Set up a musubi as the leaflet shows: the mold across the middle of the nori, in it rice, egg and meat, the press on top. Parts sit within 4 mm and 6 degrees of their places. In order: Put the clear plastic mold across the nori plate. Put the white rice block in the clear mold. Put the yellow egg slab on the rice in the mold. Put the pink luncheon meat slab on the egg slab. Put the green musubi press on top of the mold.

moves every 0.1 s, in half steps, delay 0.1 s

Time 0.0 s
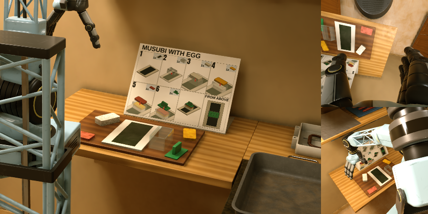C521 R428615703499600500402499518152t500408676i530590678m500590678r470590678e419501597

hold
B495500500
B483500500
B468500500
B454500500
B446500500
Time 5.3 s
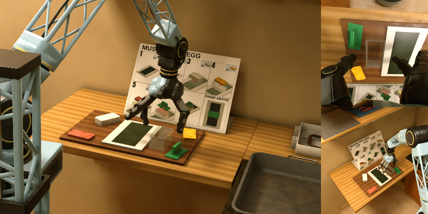C521 R513679681496600501405496532099t500437676i530620661m500560678r470625657e469532608

R498524504t500510500m500489500
R498528501t500508500m500495500
R498530501t500506500m500495500
R500530500t500505500m500497500
R500528500t500499500i500504496m500492500r500499501
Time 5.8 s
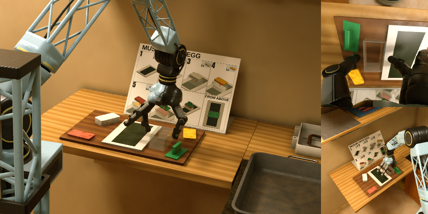C521 R512685681496600501405496532077t500448676i530620661m500549678r470625657e471535610

R500522500t500501500i500505496m500499500r500500501
R500516500t500501500m500499500
Rt500505499i500503497m500496499r500498502
Rt500501500i500503497m500501500r500499500
Rt500501500i500504497r500501499
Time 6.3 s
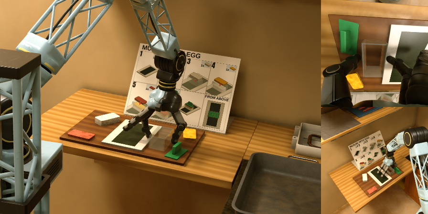C521 R512690681496600501405496532069t500451676i530621660m500544678r470623659e472537612

Ri500503497r500503497
Ri500504496r500503497
Ri500502498r500504496
hold
Rr500503497
Rt500502498m500499497
Rt500505493m500495492r500504497
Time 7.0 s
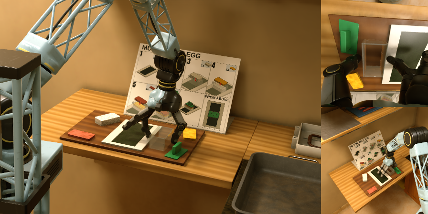C521 R512690681496600501405496532072t500451676i530625657m500546678r470621660e472537612

Rt500505493
Rt500504493m500496493
Rt500504492m500496492
Rt500504493m500496493
Rm500496493
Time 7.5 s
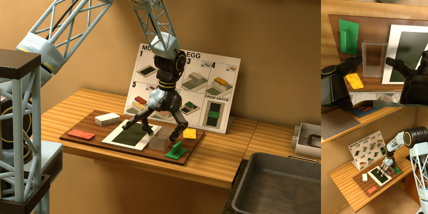C521 R512690681496600501405496532056t500458666i530625657m500538666r470625657e472537612

Rt500501501i500499501m500499501
Rt500500505i500496503m500495502r500496503
Rt500503505i500493506m500492501r500493506
Rt500504503i500493506m500491499r500493506
R500496500t500507499i500492506m500491495r500492506
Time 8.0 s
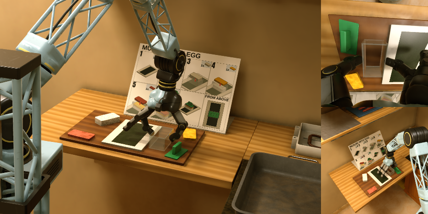C521 R512690681496600501405496532054t500458668i530620660m500536666r470620661e472537612

R500494500t500507496i500492506m500492495r500492506
R498490501500502500500i500492506r500492506
R496484501500508500500t500507496i500492505m500493497r500492505
R487482507500522500500i500492505m500493498r500492505
R479484512500536500500i500492505r500492505
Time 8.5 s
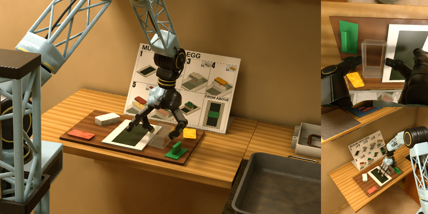C521 R512687681496600501407496536053t500459666i530608669m500536663r470608669e471536612

R470490519500554500500i500492505r500492505
R462496522500566500500i500492504r500493504
R459500525500572500500
R457500526500574500500
R459500525500574500500i500497501r500498501
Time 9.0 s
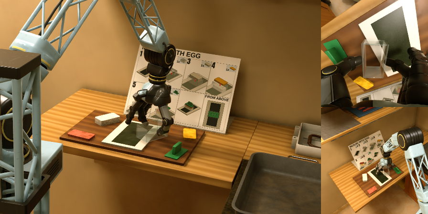C521 R503686687498600503439496579053t500459666i530597675m500536663r470599675e461534617

R459498525500574500500
R459498525500572500500
R458498528499572498500
R461500525499570498500
R465500523499562498500
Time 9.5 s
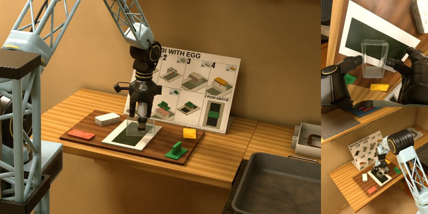C521 R492686694500600504500496600053t500459666i530595676m500536663r470598676e447533625

R473502514500546500500
R483502510500528500500
R492506503500514500500
R498506501
R500506500
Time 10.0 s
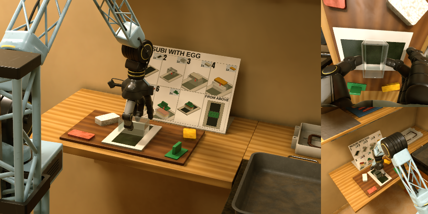C521 R487687697501600503531497595053t500459666i530595676m500536663r470598676e438534630

R500502500
hold
hold
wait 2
R500500500500502500500
R499500498501502502500
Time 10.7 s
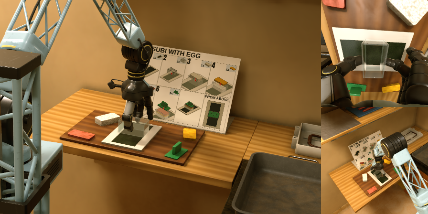C521 R487687697501600503531496595053t500459666i530595676m500536663r470598676e439535630

R499504498
R500506497
R500506500
R500504500
hold
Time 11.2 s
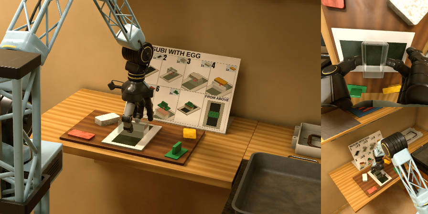C521 R487688696501600504531496595053t500459666i530595676m500536663r470598676e439535630

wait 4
R500502500t500503499m500496499
Rt500500501m500499500
Rt500499501m500500501
R500498500t500500501m500501502
R500490500t500500501m500501503
R500476500t500500502m500501503
R498456501t500496507i500502499m500505509r500502499
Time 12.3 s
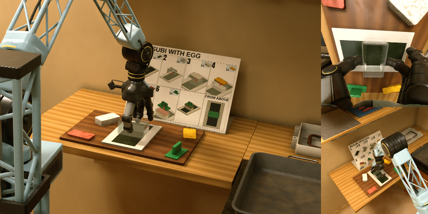C521 R487687696501600504531496595057t500458667i530595676m500538666r470598676e439535630

R496440505500496500500i500514492r500514492e478476479
R484440516498484501500t500498503i500517491r500520487e479478481
R474454529498470501500i500516490m500501501r500520487
R461476545500452500500t500501498i500514491r500513490
R446494556500438500500i500512491r500509493
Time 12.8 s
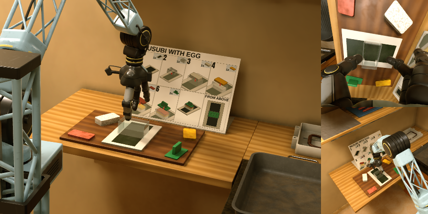C521 R484674700500600504517496598066t500454673i530612667m500543674r470617663e436530625

R438510564500430500500t500500499i500509493r500505495
R436522568500428500500i500506495r500504497
R440534568502430499500
R442542564503434500500r500504496
R453540551503446500500r500503497
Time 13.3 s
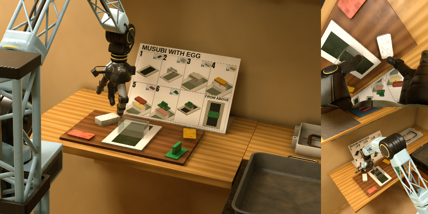C521 R468679717498600503456497590066t500454671i530624657m500544674r470622659e437535631

R465534537501460502500r500503497
R478524521500478500500r500504496
R490516510502490499500r500504496
hold
hold
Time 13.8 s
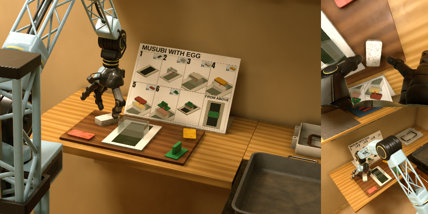C521 R461686724498600503434496575066t500454671i530624657m500544674r470622659e438542638

hold
R500500500
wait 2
R499506498t500504495m500496495r500503497
R499514498t500505492m500495492
R499520498m500495492
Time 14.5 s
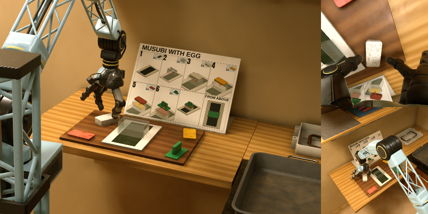C521 R461687724498600503434496575061t500456670i530624657m500541671r470622660e438542638

R500520500t500502498m500499501r500503497
R499520498t500502501i500496503m500496501r500501499
R499520498t500499500i500501500m500499498r500504497
R500516500t500500501i500501499m500499499
R500510500t500500501i500499501m500497498r500502498
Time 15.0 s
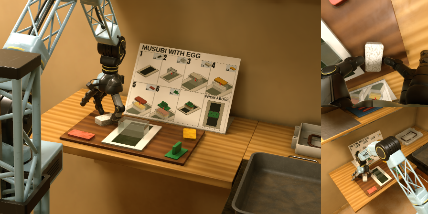C521 R461692724498600503434496575052t500461665i530623658m500536666r470622660e439544640

Rt500500498i500501499m500502500r500502498
R500502500t500501499i500499501m500498499r500499500
Rt500500498i500502498m500502499r500502498
hold
Ri500501499r500502499
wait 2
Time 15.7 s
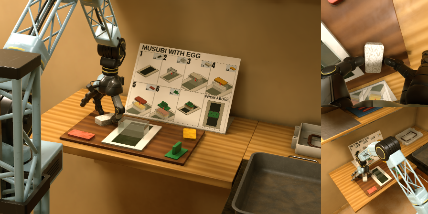C521 R461693724498600503434496575053t500461663i530624657m500537665r470625656e439545640

Rt500502495m500497495
Rt500504495m500496495
Rm500496496
Rt500503498m500496499
Rm500495500
Rm500495500
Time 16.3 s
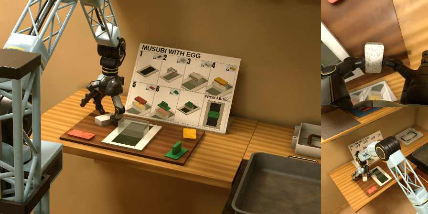C521 R461693724498600503434496575044t500465657i530625657m500532660r470625657e439545640

Rt500502501m500495500
Rt500498502m500498500
Rt500502500i500499501m500495499r500499501
Rt500503499i500495504m500493498r500496503
R502500499i500493506r500494505
R502496499t500504499i500493506r500494505
R502490499i500493505m500493498r500492506
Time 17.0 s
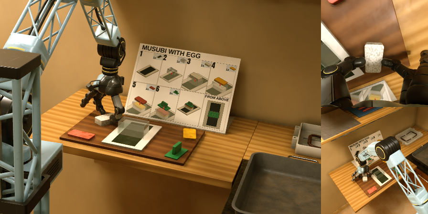C521 R461693724498600503434496575039t500465658i530621660m500528660r470621660e439545640

R503482498500502500500t500505498i500492506m500492497r500492506
R512466486500514500500t500506498i500492505r500492506
R526446471500530500500i500492505m500491497r500492505
R542432455500548500500t500507497i500492505m500490496r500492505
R557428442498562501500i500492505r500492505
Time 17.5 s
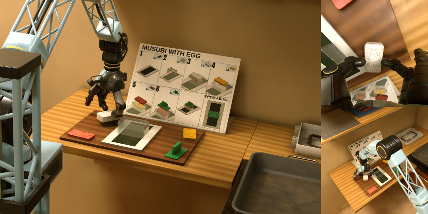C521 R464686721498600504443496582038t500465658i530609668m500527661r470610668e438540636

R564440435498572501500i500492504r500492505e481456457
R567460432499574498500i500492504r500493504
R563480433499572498500i500492504
R559494435497570500500
R552502448497558500500
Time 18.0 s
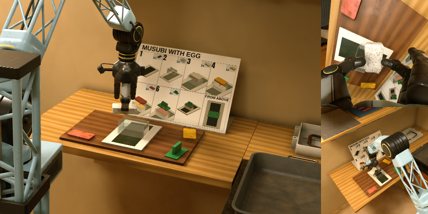C521 R479674705501600504500496600038t500465658i530598674m500527661r470599675e435530626

R533514464499538498500r500498501
R519520482500520500500
R509520491500508500500
R503512498
R498504501499500498500
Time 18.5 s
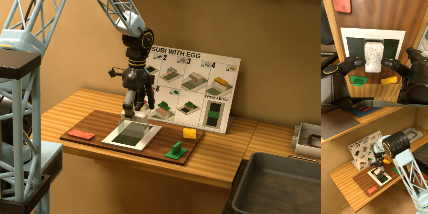C521 R488676697501600504532496595038t500465658i530595676m500527661r470598675e436530626

hold
hold
hold
hold
R500500500498500501500
R498502501498500504500
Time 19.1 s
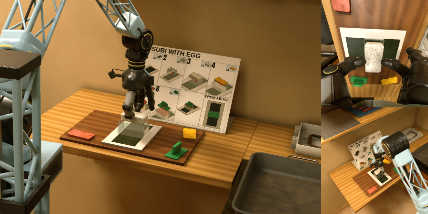C521 R488677697502600503532497595038t500465658i530595676m500527661r470597676e435531626

R498504501
R500508500
R500512500
R500516500
R500516500
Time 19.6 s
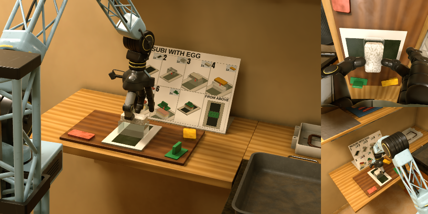C521 R488679697500600502532498595038t500465658i530595676m500527661r470597676e436532627

R499514498
R499510498
R500504500
hold
hold
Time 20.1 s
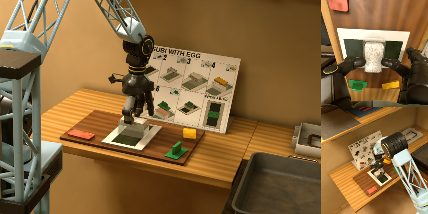C521 R487682697500600502532498595038t500465658i530595676m500527661r470597676e437533629

hold
Rt500503499m500495499
R500498500t500501500m500499500
Rt500500501m500501500
hold
R500498500t500498503i500504498m500503499r500503498
R502496499t500493509i500515492m500509502r500515491
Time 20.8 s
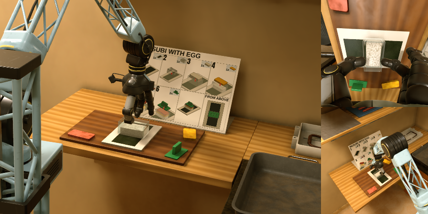C521 R487682697500600502532498595039t500465659i530595676m500528661r470597676e437533629

R513492501500508500500i500520489m500509504r500520487
R528488502500520500500t500496504i500520488r500518488
R555488508500540500500t500499500i500515489r500514490
R577490511499556498500t500500497i500510492r500509493
R595496513499566498500t500502496i500507494
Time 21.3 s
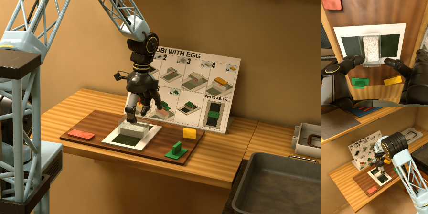C521 R493680698501600502545498589054t500459666i530617663m500537665r470619662e438534630

R603500513499572498500t500501496r500502498
R607506512500574497500r500503497
R607514515502574496500r500504496
R605526513502574496500
R603534513502572496500r500504496
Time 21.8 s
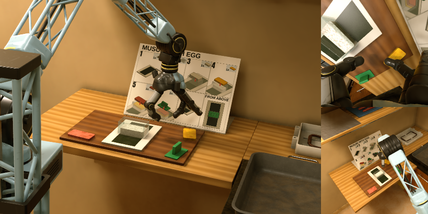C521 R519680701502600500590498544053t500461662i530624658m500537665r470622660e445546639

R587538511500562497500
R567536508502548499500e529562531
R541526505503528498500
R520516503502512496500
hold
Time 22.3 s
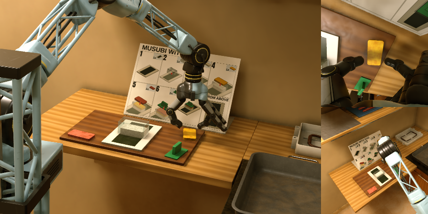C521 R539689704503600499600497496054t500460662i530624657m500537665r470622660e454563648

R500502500502500499500
hold
R502500499500500500500
hold
hold
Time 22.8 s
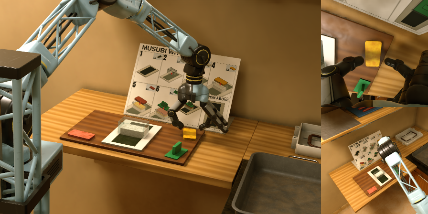C521 R540690704504600500600496495054t500460662i530624657m500537665r470622660e454564648

R499498498
hold
R498500501
R500510503
R498520504
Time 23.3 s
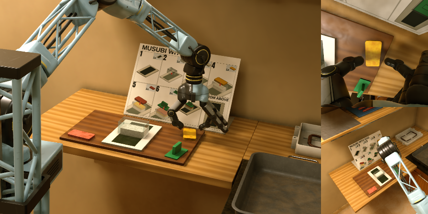C521 R540690704504600500600496495054t500460662i530624657m500537665r470622660e454564649

R498526504
R500524503
R500520500
R500514500
R500508500
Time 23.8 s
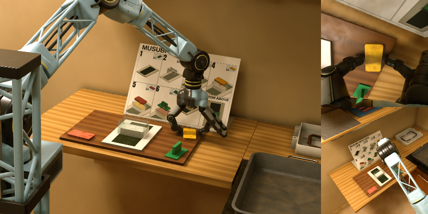C521 R540695705504600499600496495054t500460662i530624657m500537665r470622660e455567650

R500504500
hold
hold
Rt500500501
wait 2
Rt500504496m500497495r500503497
Rt500505496m500496495
Rm500496496
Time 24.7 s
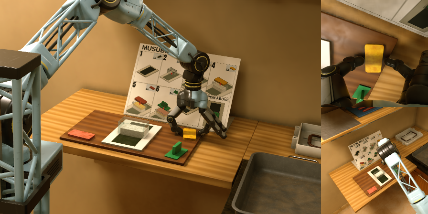C521 R540696705504600500600496495050t500462661i530624657m500535662r470621660e455567650

Rm500496499
Rm500495500
Rt500501500m500495500
Rt500502501m500495500
Rm500499500
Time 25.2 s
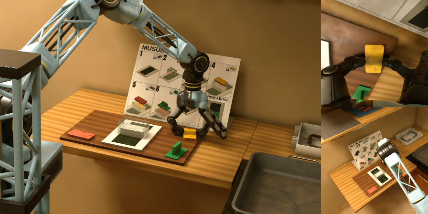C521 R540696705504600500600496495041t500465657i530624657m500529660r470621661e455567650

Rt500504500m500498499
Rt500505499i500497503m500495498r500501499
R500500500i500494505r500498501
R500496500i500493506r500497502
R494490499500496500500i500494505m500494497r500498502
R486482498500490500500t500505498i500493506m500493497r500499501
R469468495500476500500t500506498i500493505m500492497r500499501
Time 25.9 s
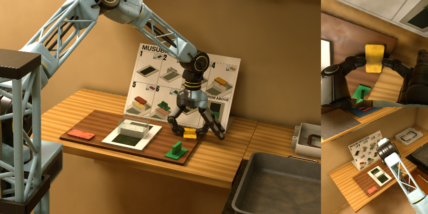C521 R539695705504600500600496496039t500467658i530618663m500529660r470613666e455567650

R447448491500462500500m500491497r500497502
R423436489500448500500i500496503r500496503
R406436486500436500500
R398452485498428501500t500506497i500501499r500497502
R395470484498426501500
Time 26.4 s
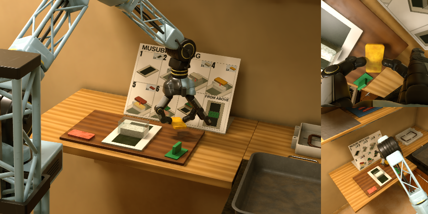C521 R524683702505600502594495533038t500467659i530608671m500529660r470610669e446550642

R393486485497426500500
R393496485497426500500i500497502r500499501
R402500487498430501500i500495503r500498501
R416500486497440502500r500499500e480470472
R436500489497456502500i500498501e484480482
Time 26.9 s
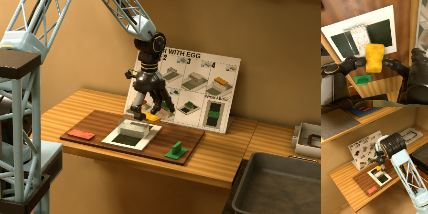C521 R497679698504600504554495584038t500467658i530606672m500529661r470607671e438534630

R457502494498470501500i500498501r500504497e490488490
R478504496500484503500
R492508496
R499508498500500500500
R500504500500500500500i500498501
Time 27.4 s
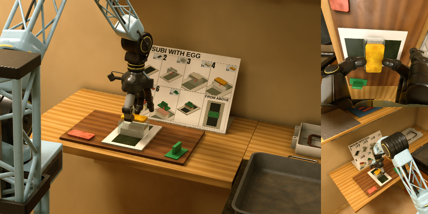C521 R487680697502600504532496595038t500467658i530602673m500529661r470602674e436531627

hold
hold
hold
hold
R499500498
R500502497
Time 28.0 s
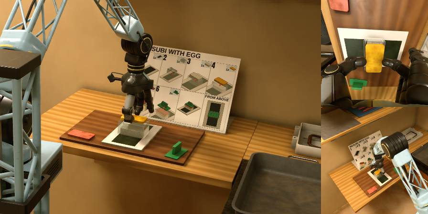C521 R487681697502600503532496595038t500467658i530601674m500529661r470602674e436532628

R500504497
R500506500
R500508500
R500508500
hold
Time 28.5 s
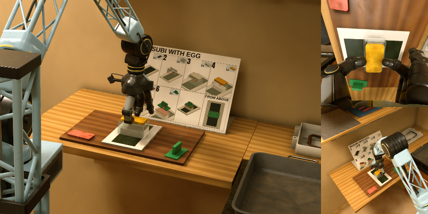C521 R487682696502600503532496595038t500467658i530601674m500529661r470602674e436532628

hold
hold
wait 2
Rt500503499m500495499r500503498
R500498500t500499500m500499500r500501500
Rm500501500
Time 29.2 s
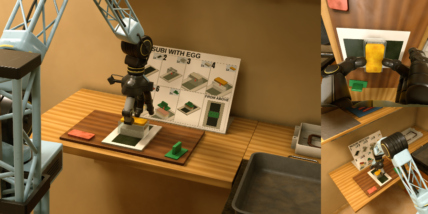C521 R487683696502600503532496595039t500467658i530601674m500529661r470601675e436532628

hold
R499498498t500498500i500503498m500503500r500503498
R497496500t500495501i500513492m500505500r500513492
R486492498500502500500t500494503i500515490m500507504
R469488495i500515490r500512492
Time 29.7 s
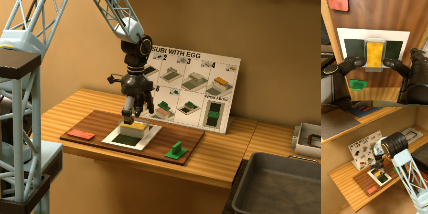C521 R487682696502600504532496595045t500465659i530607670m500533661r470608670e436532628

R439488487500502500500i500512491r500512491
R413490481500504500500t500499501i500509492r500511491
R393498478i500506495
R385506477500504500500
R384518475498506501500t500500501i500505496r500502498
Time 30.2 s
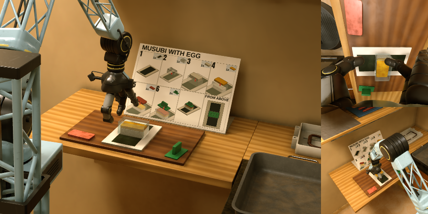C521 R467680692502600504534496594053t500461662i530621660m500537665r470623658e426526624

R386528478i500503497
R403534481501504502500
R425534485
R456526490
R479518495498500501500
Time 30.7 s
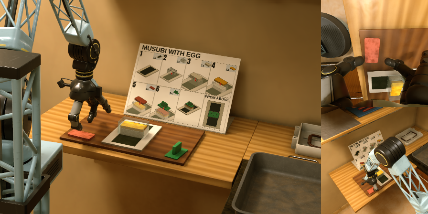C521 R443687687502600504538495592053t500461663i530624657m500537665r470625657e414524623

R494508499
hold
hold
hold
hold
R502510499
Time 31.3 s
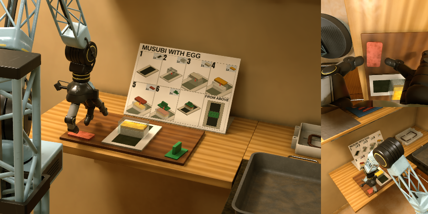C521 R441689687502600504538496592053t500461663i530625657m500537665r470625657e413525624

R502520499
R503528500
R503528500
R502524499
R500518500
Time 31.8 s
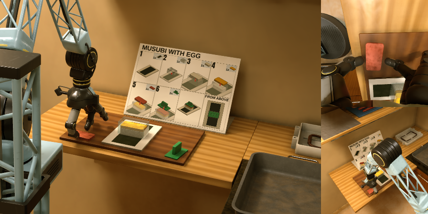C521 R442695687502600503538496592053t500461663i530625657m500537665r470625657e415528627

hold
hold
R500504500t500499500
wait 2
Rt500503496m500497495
Rt500505496m500495495
hold
